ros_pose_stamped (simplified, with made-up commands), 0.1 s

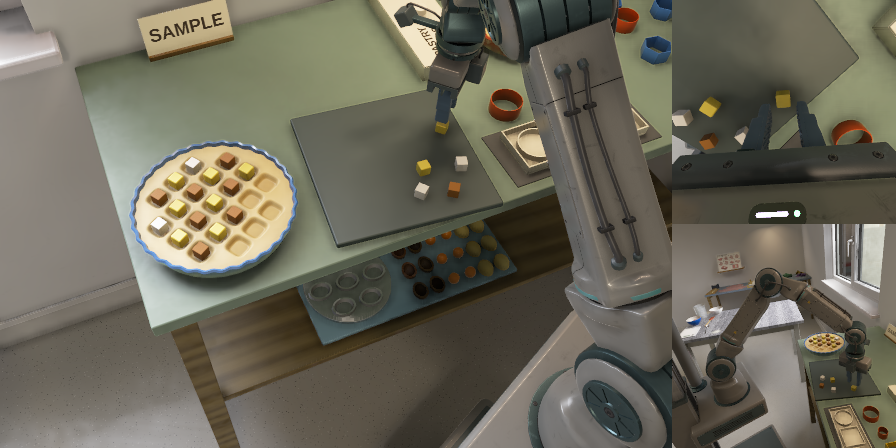R 510 -286 63, 0 0 -100, 32 -95 0, 27. Camera 107 407 829, 40 -43 -81, -73 -68 1
pose: {position: {x: 0.5101, y: -0.2862, z: 0.0626}, orientation: {x: 0.987, y: 0.164, z: 0.000, w: 0.001}}
gripper: {position: 0.0274}

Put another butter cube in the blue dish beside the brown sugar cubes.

pose: {position: {x: 0.5100, y: -0.2860, z: 0.0591}, orientation: {x: 0.986, y: 0.166, z: 0.000, w: 0.001}}
